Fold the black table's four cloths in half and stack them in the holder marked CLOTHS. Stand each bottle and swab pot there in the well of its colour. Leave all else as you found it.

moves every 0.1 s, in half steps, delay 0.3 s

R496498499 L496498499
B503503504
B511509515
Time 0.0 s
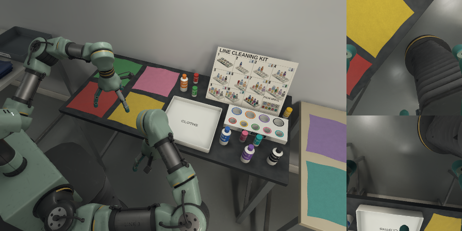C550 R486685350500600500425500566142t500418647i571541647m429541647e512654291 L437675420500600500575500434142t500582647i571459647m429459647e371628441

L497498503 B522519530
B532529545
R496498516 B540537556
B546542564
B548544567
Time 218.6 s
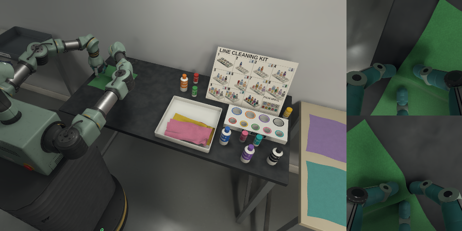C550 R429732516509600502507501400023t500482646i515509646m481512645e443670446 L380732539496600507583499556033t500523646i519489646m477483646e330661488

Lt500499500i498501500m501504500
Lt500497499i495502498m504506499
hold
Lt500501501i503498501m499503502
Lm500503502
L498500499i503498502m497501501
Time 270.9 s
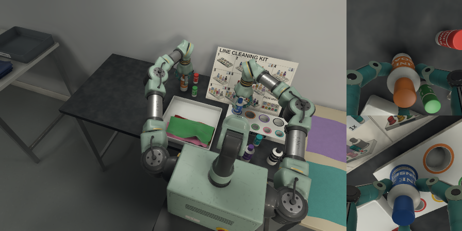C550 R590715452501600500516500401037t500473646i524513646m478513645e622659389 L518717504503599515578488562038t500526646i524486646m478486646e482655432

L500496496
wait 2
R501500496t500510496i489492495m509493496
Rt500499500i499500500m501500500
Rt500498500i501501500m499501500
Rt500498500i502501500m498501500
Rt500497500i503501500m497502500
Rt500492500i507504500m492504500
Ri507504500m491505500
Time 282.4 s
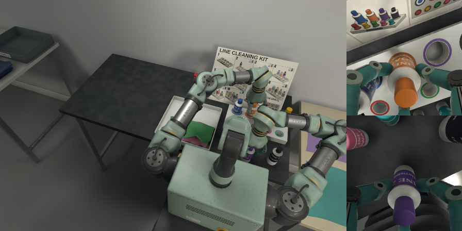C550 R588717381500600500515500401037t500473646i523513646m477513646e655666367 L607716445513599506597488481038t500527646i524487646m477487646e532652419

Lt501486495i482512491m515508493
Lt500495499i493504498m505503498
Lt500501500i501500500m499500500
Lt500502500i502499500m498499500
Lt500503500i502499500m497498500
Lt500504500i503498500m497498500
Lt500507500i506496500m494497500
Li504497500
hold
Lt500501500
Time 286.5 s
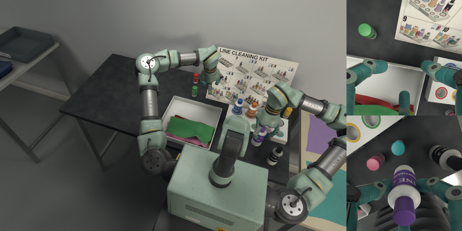C550 R599697393500600500515499401037t500473646i523513646m477513646e658651359 L549695467516595527590475536056t500536647i531482646m469483646e474635425

R547498563 L470520583507484498500
R543500561 L472520584507484498500
R540504563 L473520582507484498500
R537508561t500518492i480485489m522486488 L474520578505484498500
R534510562 L478520575505486498500
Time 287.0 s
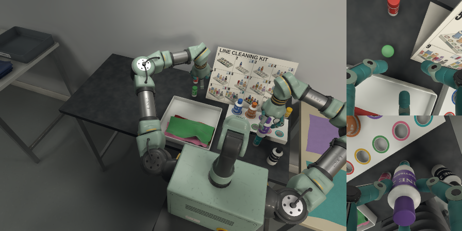C550 R607696404500600499515499401037t500473646i523513646m477513646e658649358 L540698480515594532584471546056t500536647i531482646m469483646e470640426

R532514562 L481520572505486498500
R528514560 L486520570505490498500
R527514558 L494520566505492498500
R526514555 L502522561
R527514553t500519492i479487490m521486489 L508524557
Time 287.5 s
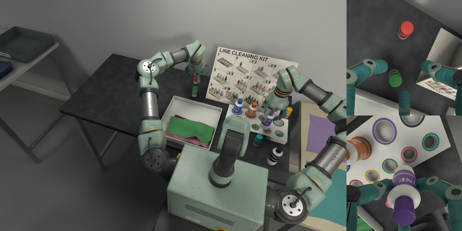C550 R615698418500600499515499401037t500473646i524513646m478513646e656649362 L535702498512592536578469554056t500536647i531482646m469483646e474645429

R526514551 L512524552
R523516547 L514522548
R520516544 L514520542
R515518538 L512518537
R513518533 L508512524
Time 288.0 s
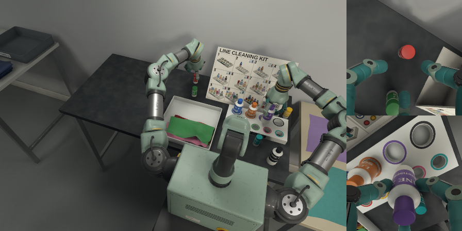C550 R620702429500600499515499401037t500473646i524513646m478513646e652651367 L535707511512592538576467556056t500536647i531482646m469483646e484652432

R511516528
R508510518
hold
hold
Ri479487489m520485488
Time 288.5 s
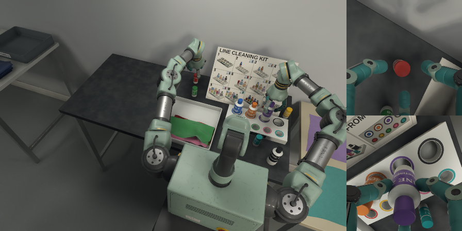C550 R624706437500600499515499401037t500473646i524513646m478513646e648653371 L537711518512592538576467556056t500536647i531482646m469483646e497658433

hold
hold
hold
hold
L499496491
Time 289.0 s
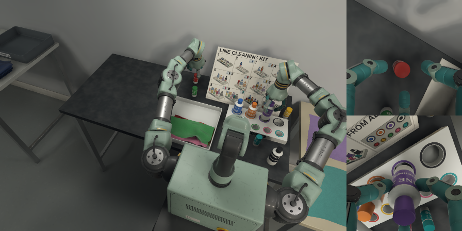C550 R625707439500600500515500401037t500473646i524513646m478513646e647653372 L537711519512591539576467556056t500536647i531482646m469483646e497659433

L500496489
hold
hold
L498498493
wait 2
L499504497
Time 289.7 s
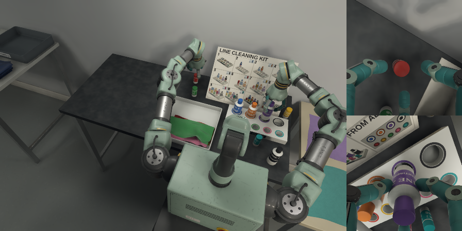C550 R625707439500600500515500401037t500473646i524513646m478513646e647653372 L537711518512591539576467556056t500536647i531482646m469483646e496658433

R499498497 L500512500
R499500497 L501520503
R499502497 L500526504
R499504497501500498500 L499530502
L498532499
R499502497 L500532496
R499502497 L498532495
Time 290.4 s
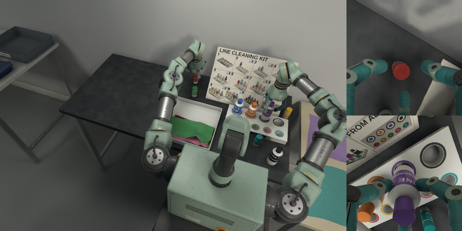C550 R625707439500600500515500401037t500473646i524513646m478513646e647654372 L538714519512592539576467556056t500536647i531482646m469483646e499661433

R499502497 L498530493
R499502497 L498524495
L498516493
hold
hold
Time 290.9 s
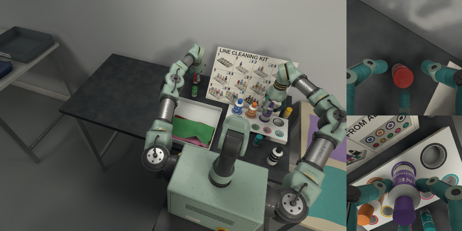C550 R625709439501600500515500401037t500473646i524513646m478513646e648654372 L538720520512592539576467556056t500536647i531482646m469483646e500665433

hold
R499498497
R499502497
R499504497
R497506497
R497506497
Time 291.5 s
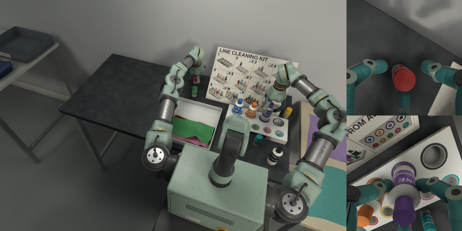C550 R625709439501600500515500401037t500473646i524513646m478513646e648655372 L538723520512591539576467556056t500536647i531482646m469483646e500666433

R497506497
hold
hold
hold
hold
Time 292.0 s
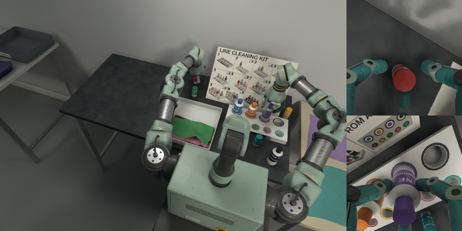C550 R624711439501600500515500401037t500473646i524513646m478513646e648656372 L538723520512592539576467556056t500536647i531482646m469483646e500666433

R499500497
R499504497
R499510497
R500512496
R500514496
R500514496
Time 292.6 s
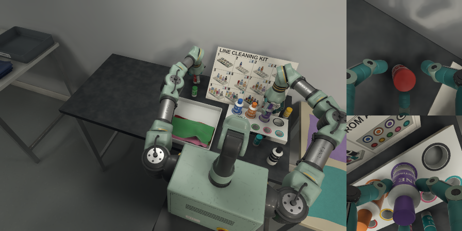C550 R624712439501600500515500401037t500473646i524513646m478513646e648656372 L538723520512591539576467556056t500536647i531482646m469483646e500666433

R499512497
R501510498
R501506498
hold
hold
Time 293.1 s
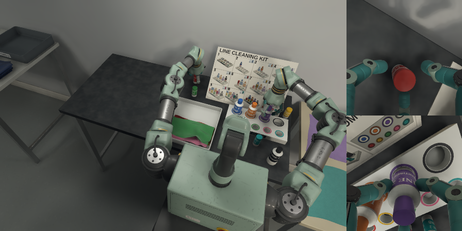C550 R624715439501600500515500401037t500473646i524513646m478513646e649658372 L538723520512591539576467556056t500536647i531482646m469483646e500666433

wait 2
R499498497t500515494i484490493m515488492
Rt500505498i494496498m505496498
Rt500499500i501500500m499500500
Rt500498500i502501500m498501500
Rt500497500i503502500m498501500
Rt500496500i503502500m497502500
Rt500492500i507504500m492505500
R499498497
hold
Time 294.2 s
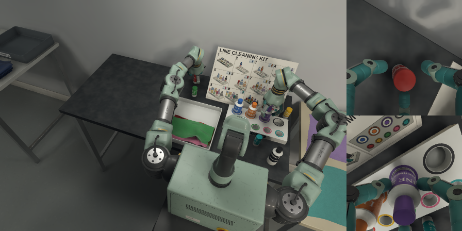C550 R624716439501600500515500401042t500470646i526514646m475514646e649659372 L538723520512591539576467556056t500536647i531482646m469483646e500666433

Ri502502500
R499496497
R499486497m500500501
R499474497m500500501e492494505
R499462497e490486505
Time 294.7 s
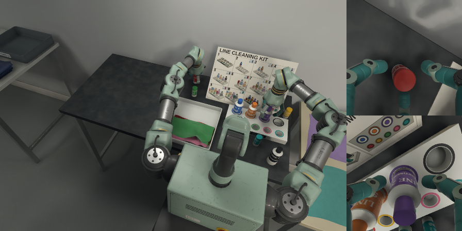C550 R624716439501600500515500401059t500462646i533518646m468519646e649659372 L538723520512591539576467556056t500536647i531482646m469483646e500666433

R499456497e490484505
R499450497
R499446497
R498444493
R498444489
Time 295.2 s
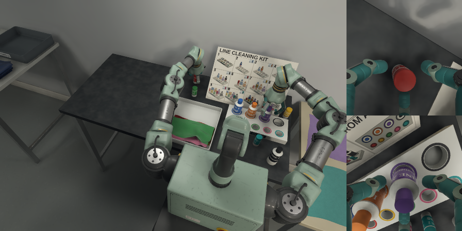C550 R624712439501600500515500401059t500462646i533519646m467519647e648657372 L538723520512591539576467556056t500536647i531482646m469483646e500666433

R497450473
R498456461
R497464445
R498468437499500502500
R497472430
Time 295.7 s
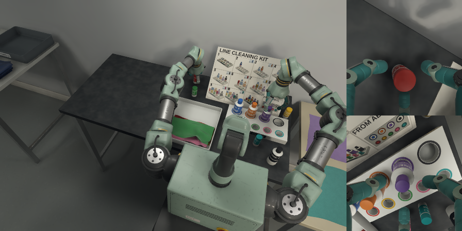C550 R624701437501600500515500401059t500462646i533519646m467519647e647651371 L538723520512592539576467556056t500536647i531482646m469483646e500666433

R496476428
R493482424
R491490422
R492494420
R493496418
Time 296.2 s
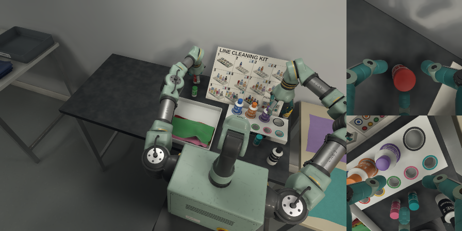C550 R624695425501600500515500401059t500462646i533519646m467519647e654647363 L538723520512591539576467556056t500536647i531482646m469483646e500666433

R491496417
R492498415
R491498417
R491498417
R491498417
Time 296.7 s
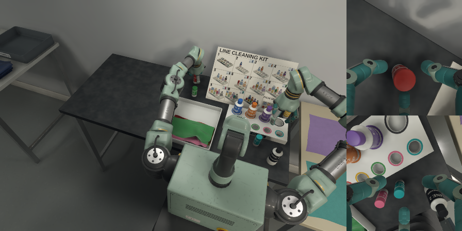C550 R622695410501600500515500401059t500462646i533519646m467519647e661648354 L538723520512591539576467556056t500536647i531482646m469483646e500666433

R491498417
R490498419
R491498422
R491506428
R491514434
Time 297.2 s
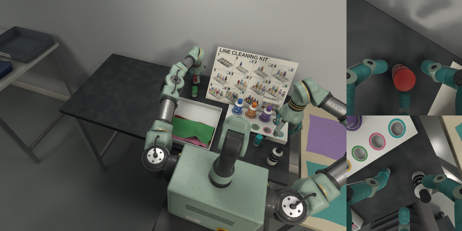C550 R621695394501600500515500401059t500462646i533519646m467519647e667649344 L538723520512591539576467556056t500536647i531482646m469483646e500666433

R493530446
R493542457
R494550470
R495554479
R496554488
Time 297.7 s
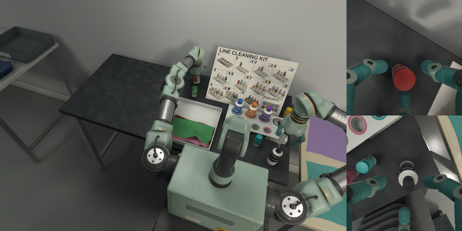C550 R620698381501600500515500401059t500462646i533519646m467519647e671651336 L538723520512591539576467556056t500536647i531482646m469483646e500666433

R497554492
R497550497
R499548497
R499542497
R499538497
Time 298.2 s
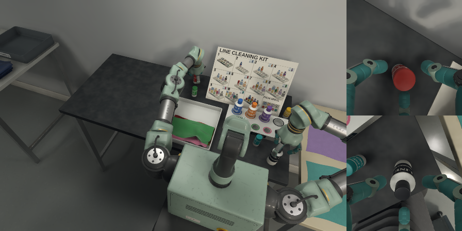C550 R619708378501600500515500401059t500462646i533519646m467519647e673658335 L538723520512591539576467556056t500536647i531482646m469483646e500666433

hold
R498512499
R498504499
hold
hold
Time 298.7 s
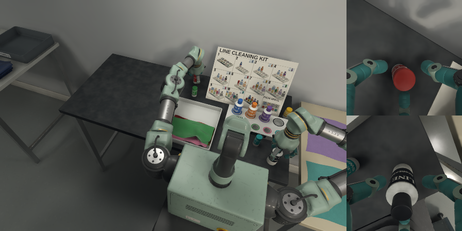C550 R619716378500600500515500401059t500462646i533519646m467519647e674663335 L538723520512591539576467556056t500536647i531482646m469483646e500666433

hold
R497496501t500503501i497498501m504498500
R499496504t500511501i490494501m511494500
Rt500511500i490494500
Rt500509500m507496500
Rt500505498i493496497m507496497
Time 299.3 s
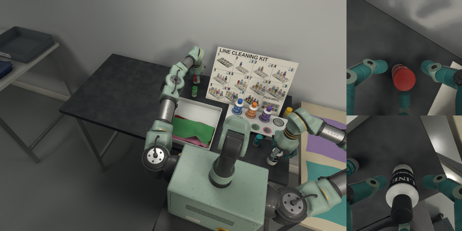C550 R619717378500600500515500401056t500464647i532518647m469518647e674663335 L538723520512591539576467556056t500536647i531482646m469483646e500666433

Rt500512495i485492493m515491492
Rt500519492i477487488m524486487
Rt500519492i477487488
hold
hold
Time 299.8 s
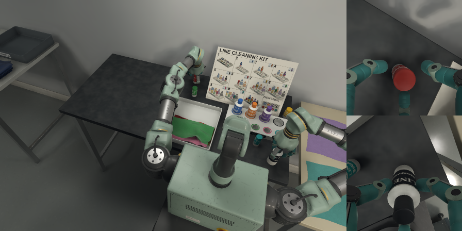C550 R619717379500600500515500401038t500472646i523514646m477514646e674663335 L538723520512591539576467556056t500536647i531482646m469483646e500666433

hold
R498486499
R498474499
R500462504
R502458507501500498500
R505456515
R509456523
R513460533
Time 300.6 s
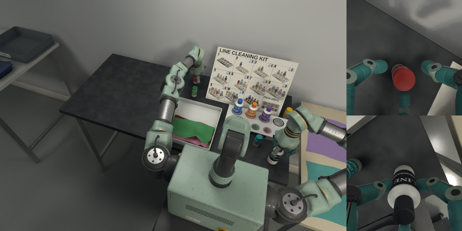C550 R619714379500600500515500401037t500473646i523514646m478514646e674662335 L538723520512591539576467556056t500536647i531482646m469483646e500666433

R518464541
R522468549
R524468554
R525472559
R526476561
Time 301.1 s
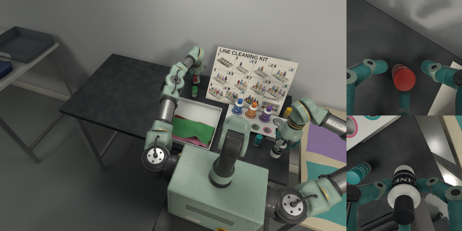C550 R622707384501600500515500401037t500473646i523514646m478514646e672657337 L538723520512591539576467556056t500536647i531482646m469483646e500666433

R527484564t500518492i478487488m521486488
R528490566503500499500
R527494568
R527496570
R527498568
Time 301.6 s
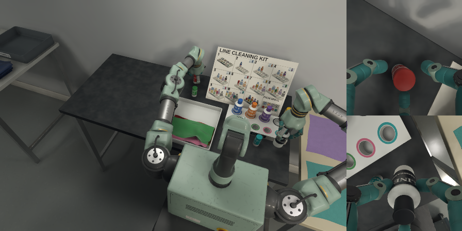C550 R627702395501600500515500401037t500473646i523514646m478514646e670654341 L538723520512591539576467556056t500536647i531482646m469483646e500666433

R527498568
R528498566
R526498566
R525500563
R524500561
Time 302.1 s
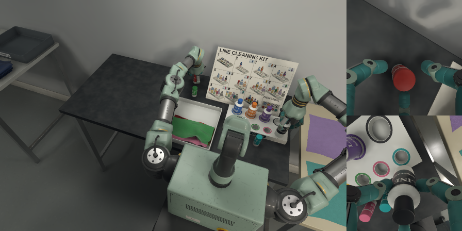C550 R633702409501600500515500401037t500473646i523514646m477513646e666653348 L538723520512591539576467556056t500536647i531482646m469483646e500666433

R523502556
R521506551
R518508548
R516510542
R515512538i479486489
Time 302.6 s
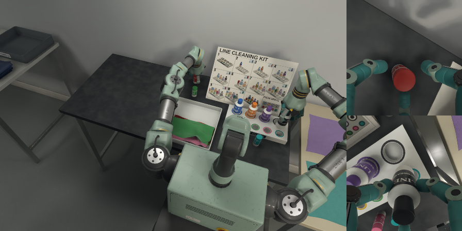C550 R638703422501600500515500401037t500473646i523514646m477513646e661652355 L538723520512591539576467556056t500536647i531482646m469483646e500666433

R512512530
R507508520
R503504510
hold
hold
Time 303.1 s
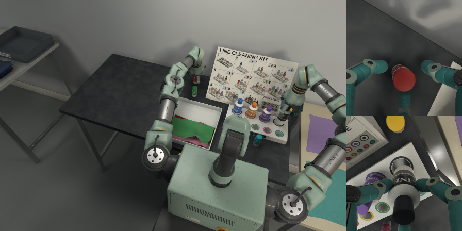C550 R641706430501600500515500401037t500473646i523513646m477513646e657653361 L538723520512591539576467556056t500536647i531482646m469483646e500666433

hold
R498498499
R498500499
R498504499
R498506499
R498506499
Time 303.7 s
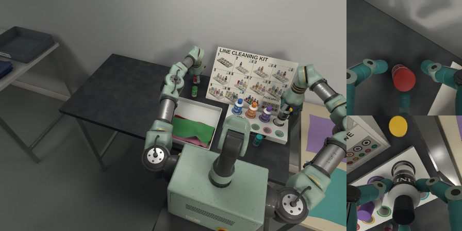C550 R642707432501600501515500401037t500473646i523513646m478513646e657654363 L538723520512591539576467556056t500536647i531482646m469483646e500666433

R498506499
hold
hold
hold
hold
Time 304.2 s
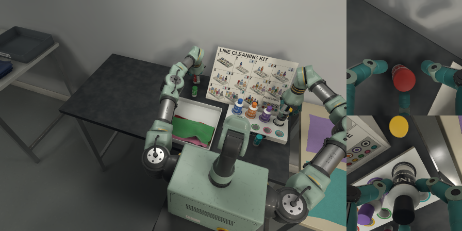C550 R642708432501600501515500401037t500473646i523513646m478513646e657655363 L538723520512591539576467556056t500536647i531482646m469483646e500666433

R497498497
R497502497
R497504497
R499506497
R499506497
R499506497
hold
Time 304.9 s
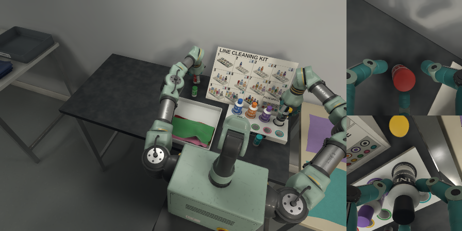C550 R642709432501600501515500401037t500473646i523513646m478513646e657655363 L538723520512591539576467556056t500536647i531482646m469483646e500666433

hold
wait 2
R499500497
R499504497
R499508497
R497512497
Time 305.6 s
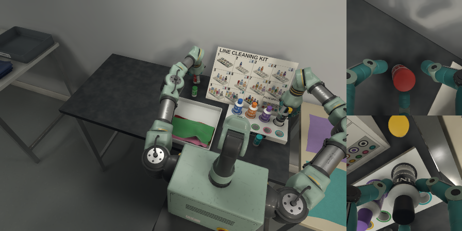C550 R642711432501600501515500401037t500473646i523513646m478513646e657656363 L538723520512591539576467556056t500536647i531482646m469483646e500666433

R497512497
R497514497t500519491m520486489
R499512497
R499510497
R499506497
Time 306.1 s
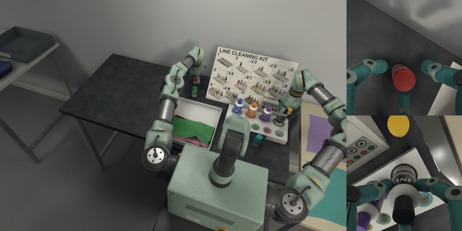C550 R642713432501600501515500401037t500473646i523513646m478513646e657658363 L538723520512591539576467556056t500536647i531482646m469483646e500666433

hold
hold
hold
Rt500514494i484489492m516489492 Lt500496500i497502500m503501500
Rt500505498i494496498m506496498 Lt500488500i490505500m510505500
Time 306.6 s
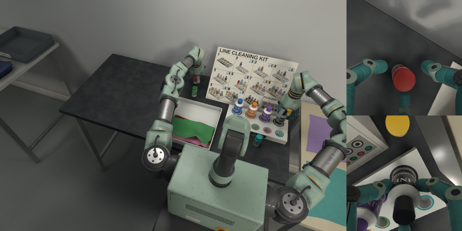C550 R642716432501600501515500401037t500473646i523513646m477513646e658659363 L538723520512591539576467556056t500536647i531482646m469483646e500666433

Rt500499500i501500500m499500500 Lt500488500i490505500
Rt500498500i502501500m498501500 Lt500488500i490505500m510506500
Rt500497500i503502500m497502500 Lt500495500i490506500m509506500
Rt500497500i503502500m497502500 Lt500495500i496502500m504502500
Rt500495500i505503500m494503500 Lt500499500i500501500m501500500
Ri504503500m495503500 Lt500494498i495503497m505502497
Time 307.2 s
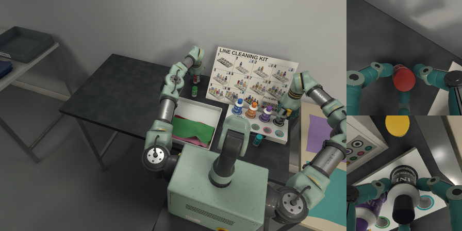C550 R642715432501600501515500401042t500470646i525514646m476514646e658659363 L538723520512591539576467556031t500522647i521488646m479488646e500666433

Lt500491496i489506495m510506495
Lt500488495i486508493m513508493
R499496497i501501500 Lt500490495
R499486497
R499474497
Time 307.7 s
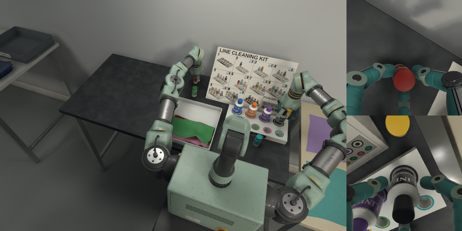C550 R642715432501600501515500401054t500465646i530517646m470517646e658659363 L538723520512592539576467556027t500520646i519489646m481489646e500666433

R499460497 Lt500491496
R499450497
R499442497
R498438499500502500500
R506440502502506501500
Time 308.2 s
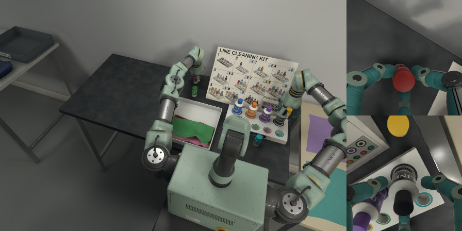C550 R642712432501600501515501401055t500465646i531518646m469518646e657657363 L538723520512592539576467556026t500520646i519489646m482490646e500666433

R513448505502512501500
R528460511504522501500
R537472516504530501500 Lm513506494
R543484523506536502500
R543492527506538500500
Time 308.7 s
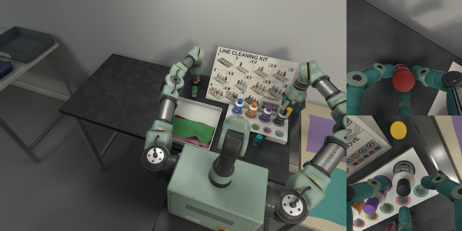C550 R643701433501600501511501401055t500465646i531518646m469518646e655651363 L538723520512591539576467556026t500520646i519489646m482490646e500666433

R541496528506538500500
R541500528507538498500
R539502528507538498500
R537504527505536498500
R533508526505532498500
